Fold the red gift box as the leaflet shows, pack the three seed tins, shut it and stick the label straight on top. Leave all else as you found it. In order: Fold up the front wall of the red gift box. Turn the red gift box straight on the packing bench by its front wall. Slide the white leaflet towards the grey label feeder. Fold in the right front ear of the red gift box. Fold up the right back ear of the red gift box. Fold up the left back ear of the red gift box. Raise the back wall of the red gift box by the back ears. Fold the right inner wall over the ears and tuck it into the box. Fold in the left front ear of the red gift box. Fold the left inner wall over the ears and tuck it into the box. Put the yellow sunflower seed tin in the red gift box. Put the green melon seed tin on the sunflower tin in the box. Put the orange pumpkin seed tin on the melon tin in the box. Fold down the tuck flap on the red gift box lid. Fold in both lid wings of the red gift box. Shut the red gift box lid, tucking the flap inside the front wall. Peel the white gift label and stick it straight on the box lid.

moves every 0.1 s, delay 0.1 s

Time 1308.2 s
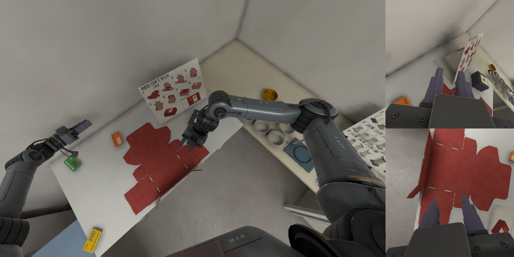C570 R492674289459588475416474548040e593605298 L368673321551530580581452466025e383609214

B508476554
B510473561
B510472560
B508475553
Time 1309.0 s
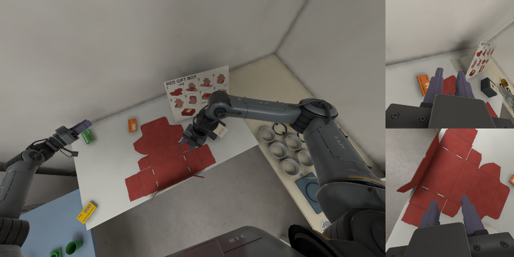C570 R492674289459588476416474548040e593605298 L368673321551530580581452466025e383609214

hold
hold
hold
R502505495498507499497 L512506490499503504500
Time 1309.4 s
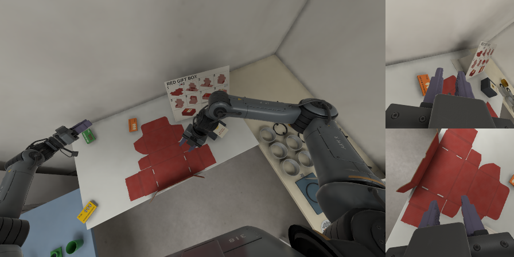C570 R492674289459588476416474548040e593605298 L368673321551530580581452466025e383609214

R504510491496515498495 L524511480498506508503
R505513488495518498500 L528514474497507509500
R505512489496518498500 L527513476498507509500
R505512491496518498500 L527512478498507509500
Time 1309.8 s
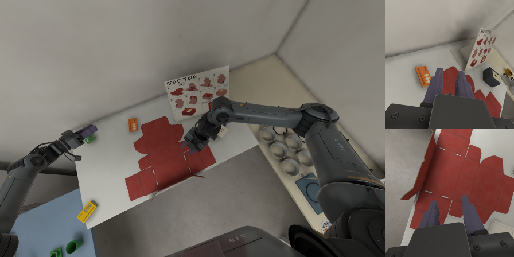C570 R494677286457588479425479563040e597608295 L377677314553538576583459462025e379608204

R505512490496517498500 L527513477498507509500
R505512489495517498500 L527513476498507509500
R505512489495518497500 L527513476497507509500
R505512489496518497494 L527513477497507509500
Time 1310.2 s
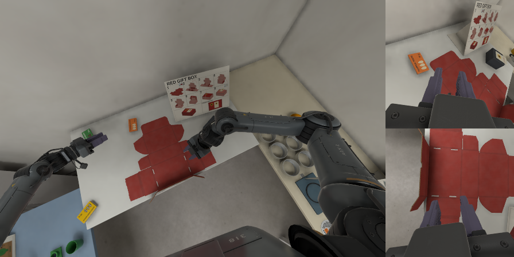C570 R496683282455588485445486582035e601613291 L389682304555547569584470454028e376605195

R505512490496517498491 L527513477498508509503
R505512490496517498500 L527513476498508509500
R505512490495517498500 L526512476497507509504
R505512489495517498500 L526512477497507509500
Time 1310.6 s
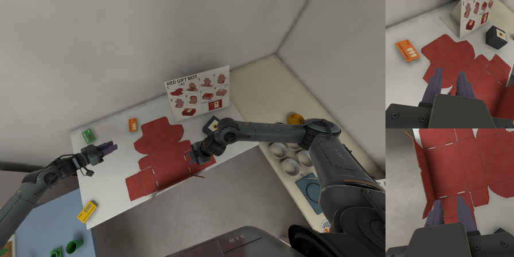C570 R498688277455589491468493595026e604617286 L401688294555558561582480446029e375602189

R506512489496518498496 L527513477498507509500
R506512489496518498500 L526513477498507509500e498494495
R506512490496517498500 L526512476498507509500
R505512490496517498500e502507493 L525512478498507509500
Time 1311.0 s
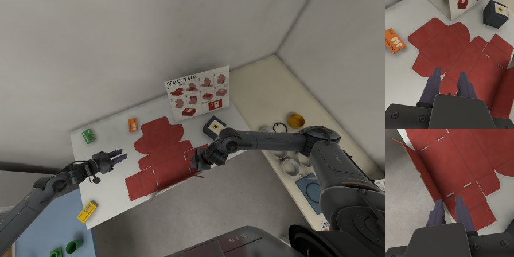C570 R501694272457590497495501600022e606621281 L413694284552568553578488438032e374600186

R506512489495517497495e501508493 L526514476497507509503
R506512489495518497500e501509490 L526512477497507509500
R505512489496518498500 L525511477498507510504
R506513489496517498500 L526513477498507509500
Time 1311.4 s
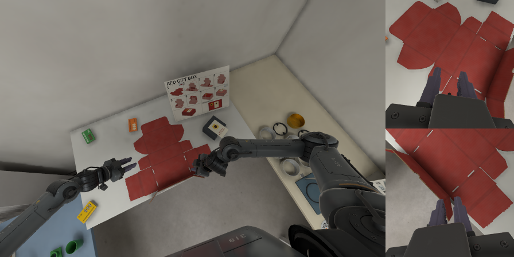C570 R503699268460592502522508597017e607625277 L424699274547576545572497431032e374600185

R506513489495517498496 L526513476497507509505
R506512490496517498500 L526512477497507509500
R506512490496517498500 L525512478498507509500
R506512489495518497500 L525512477498507509500
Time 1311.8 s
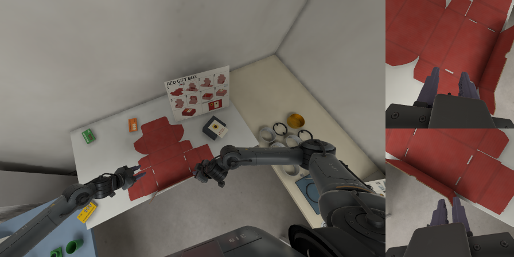C570 R506704264463593505544512589013e608629272 L434704265541583538565503424037e375603185

R506512489495518497496 L525512476498507510500
R505512489496517498500 L525512477498507510500
R507512489496517498500 L526512477497506509503
R507512488496518498500e500507489 L526512477497506509500e509516511
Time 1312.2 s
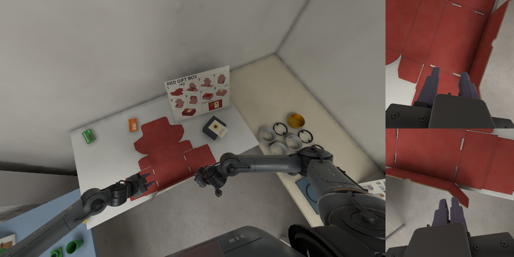C570 R509710258470595508569516571008e608633266 L447710254530590530554510417037e377609187

R506512488496518498500 L525512477498507509500
R506512489495517498500 L524512478498507509500
R505511489496516498503 L524511478497507509500
R504507493498510498503 L515506487
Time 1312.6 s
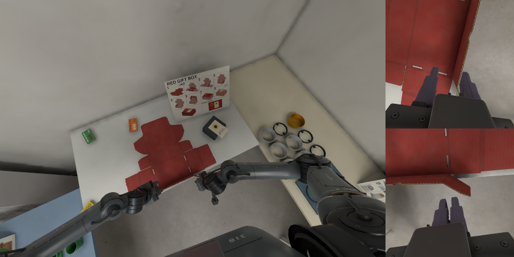C570 R512715253475596509586518548008e608637260 L458715243521595524544513411040e382616191

R501502498499503499503 L504502496500501502500
R499500501500500500503
R500500500500500500496
hold
